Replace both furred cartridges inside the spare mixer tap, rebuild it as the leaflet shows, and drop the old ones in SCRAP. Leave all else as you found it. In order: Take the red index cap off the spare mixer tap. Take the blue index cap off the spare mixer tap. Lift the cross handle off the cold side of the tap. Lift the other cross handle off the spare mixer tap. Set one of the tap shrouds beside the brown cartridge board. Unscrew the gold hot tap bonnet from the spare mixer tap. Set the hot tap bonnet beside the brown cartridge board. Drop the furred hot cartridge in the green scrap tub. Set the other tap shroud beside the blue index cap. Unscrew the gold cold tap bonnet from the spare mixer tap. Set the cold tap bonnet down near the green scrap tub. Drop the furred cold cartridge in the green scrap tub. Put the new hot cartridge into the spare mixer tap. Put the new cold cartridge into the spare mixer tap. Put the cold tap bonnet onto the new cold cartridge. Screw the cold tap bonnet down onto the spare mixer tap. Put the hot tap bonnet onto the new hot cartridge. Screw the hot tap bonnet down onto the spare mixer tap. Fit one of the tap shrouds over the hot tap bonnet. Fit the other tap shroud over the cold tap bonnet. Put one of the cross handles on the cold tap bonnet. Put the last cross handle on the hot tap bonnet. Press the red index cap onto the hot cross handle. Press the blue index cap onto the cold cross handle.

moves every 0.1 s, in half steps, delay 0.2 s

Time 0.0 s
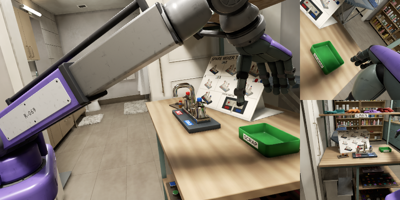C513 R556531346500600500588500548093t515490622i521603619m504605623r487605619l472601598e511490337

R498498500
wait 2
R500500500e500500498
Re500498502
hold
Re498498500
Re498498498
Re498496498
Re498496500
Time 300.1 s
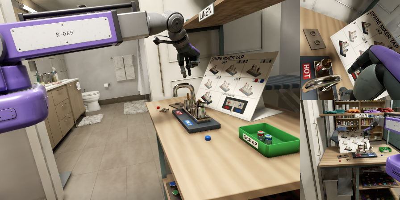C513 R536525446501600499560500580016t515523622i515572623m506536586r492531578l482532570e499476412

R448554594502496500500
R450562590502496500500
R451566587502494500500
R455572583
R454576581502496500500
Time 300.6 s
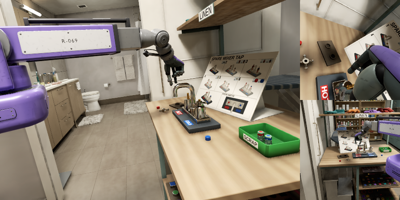C513 R524537469500600499558501582016t515523622i515572623m506536587r492531578l482532570e490485431

R456580577502496500500
R457584572500494500500
R464582563500494500500
R474572548502494500500
R484550528
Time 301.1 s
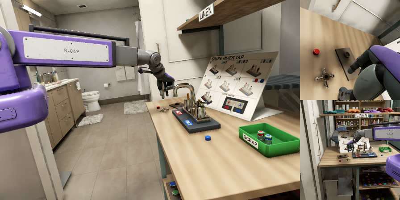C513 R513559491500600499554501584016t515523622i515572623m506536587r492531578l482532570e482504450

R491524511
hold
hold
hold
hold
hold
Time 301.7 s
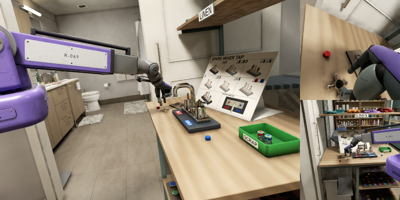C513 R511566495500600500552500585016t515523622i515572623m506536587r492531578l482532570e480510453

R501496496
hold
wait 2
R498516498500502500500
R498532498500504500500t500502500i500501500
R500544498500506500500i500498500
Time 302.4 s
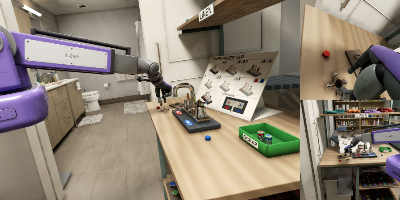C513 R511566494500600500552500585016t515523622i515572623m506536587r492531578l482532570e480510453

R500542498t500504500
R500534498t500504500
R500524498t500504500i500498500
R500512498t500504500i500498500
Rt500504500
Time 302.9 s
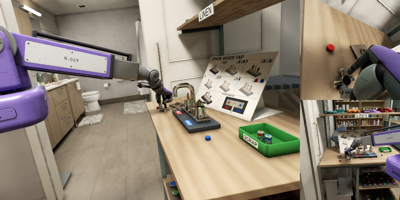C513 R511575494500600500555500584011t515527622i515570623m506536587r492531578l482532570e480518454

Rt500504500i500498500
Rt500504500i500498500
Rt500504500i500498500
Rt500499500i500497500
Rt500503499i500498500
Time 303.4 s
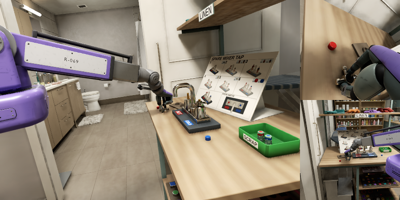C513 R511576494500600500555500584004t515533622i515568623m506536587r492531578l482532570e480519454

Rt501508497i501492499m500499497r500499497l500500498
Rt502515494i502487497m500498496r500499496l501499496
Ri502487497m500498496r500499496
Rt501516495i502485497m500498496r500499496l502499496
R499490496m500498496r500499496l502500496
R501478496t501514496m500499496r500499496l501500496
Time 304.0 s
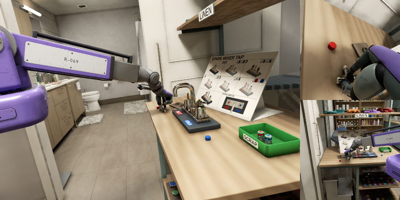C513 R511577494500600500555500584000t515535621i515566623m507534582r492530574l483531566e480519454

R511454488500502500500t501515495m500499496r500499496l501499496
R527430474500504500500m500499496r500499496l500499496
R543416458500506500500i502487497m500499496r500499496
R555410444m500499496r500499496l500500498
R564414437500504500500t502517494m500499496r500499496l500501498
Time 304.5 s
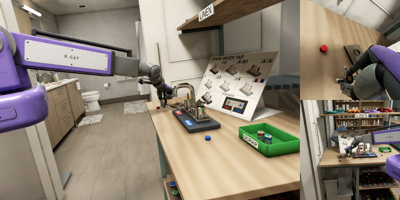C513 R515565490500600500557500582000t515533622i515565623m507532576r492529569l484530559e483509450

R571418432500504500500
R575426429500506500500t501515494i502485497m500500497r500500497
R577434427500506500500
R571456432500506500500
R559488442500506500500i502486497m500501498r500501498
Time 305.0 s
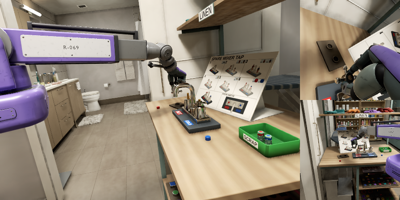C513 R532546474500600500560500580000t515534622i515565623m507532571r492528565l483531557e497493437

R539506460
R518508481
hold
hold
hold
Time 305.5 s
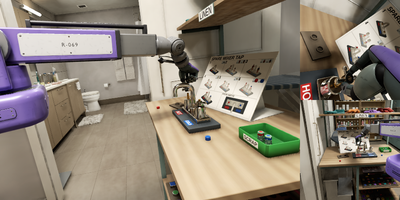C513 R541545466500600500562500578000t515534622i515565623m507533570r492529564l483531557e504493431

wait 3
R498498500
hold
R498498498
hold
hold
R500500498500498500500
R500502498500496500500
R499504496500494500500
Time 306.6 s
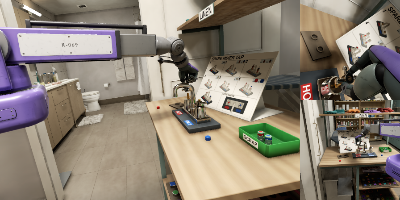C513 R541545466500600500562500578000t515534622i515565623m507533570r492529564l483531557e504493431

R497506496500492500500
R497508496
R497512496500496500500
R500520498
R500528498
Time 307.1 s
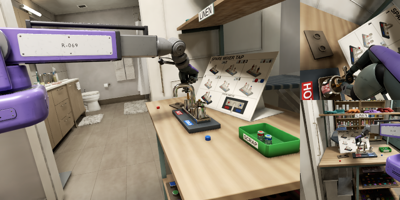C513 R541547466500600500558500581000t515534622i515565623m507533570r492529564l483531557e505495430

R500530498
R500526498
R500516498
hold
hold
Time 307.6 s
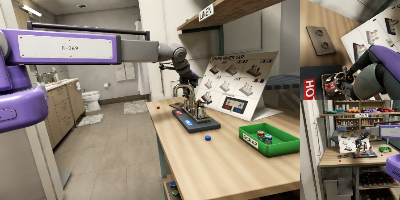C513 R541553466500600500558500582000t515534622i515565623m507533570r492529564l483531557e505500430

hold
R498498498t501508497i501493499
R498500498t500501500i500501500r500499500
Rt500499500r500500501
Rr500500499
Rt500499500i500501500r500500499
Rt500499500r500500499
R500498498t500495499i499505500m500500501r500500501
Rt500491500i499508500m500502505r500500504l500500502
R500494498i500506500m500501510r499502509l499500509
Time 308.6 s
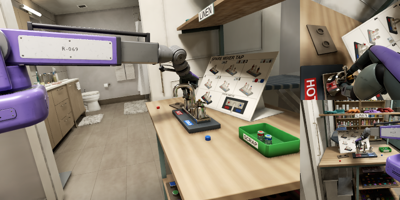C513 R541554466500600500558500582004t515531622i515567623m507533570r493528565l483531557e505501430

R500486498t500496500i500502500m500502512l499500506
R500470498i500499500m500501507r499502508l500501509
R500450498m499502504l500501507
R498426498i500499500m499501503r500501504l500501506
R498408498m500501503
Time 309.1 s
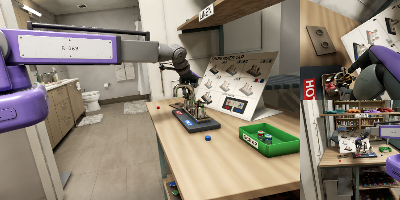C513 R541551466500600500558500582015t515523622i515573623m507535582r492530575l483531566e505496430

R498412498
R500430498m500501502
R500460498m500501502
hold
Rm500500501
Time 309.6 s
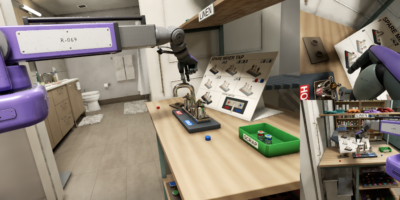C513 R541532466500600500558500582016t515523622i515572623m506536585r492531578l482532570e505482430

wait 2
Rt500499500i500502500m500500501
Rt500492502i501510500m499505509
Rt500480502i502520499m498521527
Rt500472501i505526497m497551535
Rt500475498i508522496m501559525
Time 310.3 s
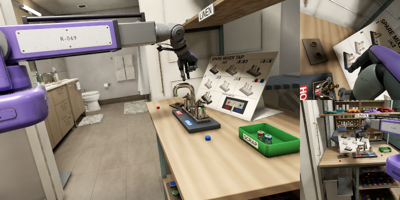C513 R541532466500600500558500582031t515516624i516582623m505542598r492531578l482532570e505482430

Rt500484498m502544509
Rm502525500
Rm501510499
hold
R489506510t500503500i500497501m500494500
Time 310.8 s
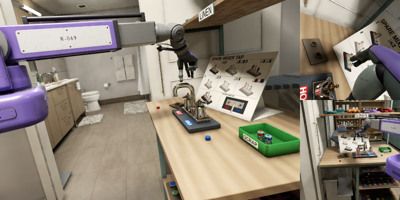C513 R541532466500600500558500582093t515491622i524603619m506603623r492531578l482532570e505482430

R474518530500502500500t500507500i500494502m500490500
R457534552t500510500i500491503m500488500
R445546568500504500500t500510500i500490503m500489500
R438552577t500510500i500489502m500489500
R436554579t500511500i500489501m500489500
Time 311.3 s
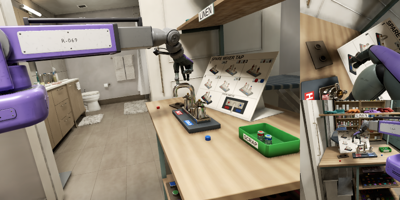C513 R535536473500600500558500581082t515498622i524596621m506594623r492531578l482532570e501485435

R438552579502502500500t500510500i500489501m500489500
R438552577t500508500i500489500m500489500
R436552577502502500500t500506500i500489500m500490500
R438552577500502500500t500506500i500492500m500495500
R438554577500502500500t500507500i500496500m500496500
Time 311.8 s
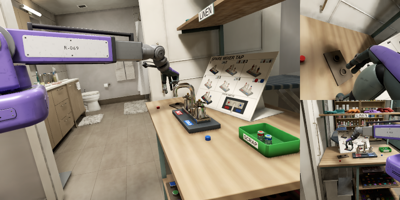C513 R519551494500600500560500580048t515513622i524577623m506575623r492531578l482532570e485498454

R438554577500502500500t500508500i500497500
R443552568502502500500t500499499i500497499m500497499r500500499
R453544557502504500500t501505498i500495499m500496499r500499497l500500499
R469532537t500502500i501500500m500501500r500500499l500501501
Rt500502500i500501500m500500501
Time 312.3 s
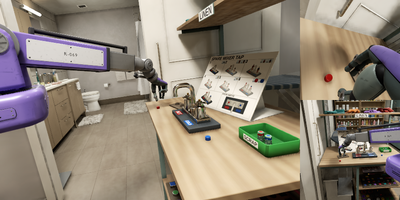C513 R506564511500600500562500579036t515519622i524571623m506571623r492531578l482532570e476507468

R496502503t500507499i499498500m500498500r500500498l501500499
Rt500501500i500501500m500501500r499500500l500500501
hold
Rr500500501
hold
